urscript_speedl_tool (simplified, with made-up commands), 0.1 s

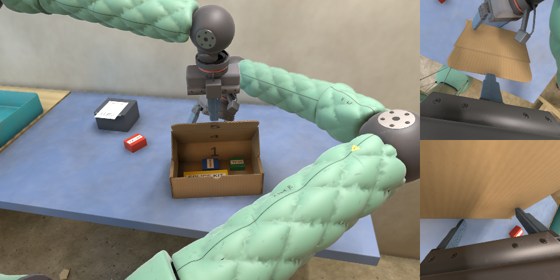R -38 565 826, -46 86 -24, -75 -51 -42, 108. L -4 402 676, 0 99 15, 100 0 2, 0. Camera 1466, -2 57 82, 100 3 0

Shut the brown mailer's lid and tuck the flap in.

right: speedl(in_tool([0.004, 0.004, -0.002, 0.00, 0.00, 0.00]), a=5)
right: rq_move(6)
left: speedl(in_tool([-0.003, -0.001, -0.006, 0.00, 0.00, 0.00]), a=5)
left: rq_move(255)
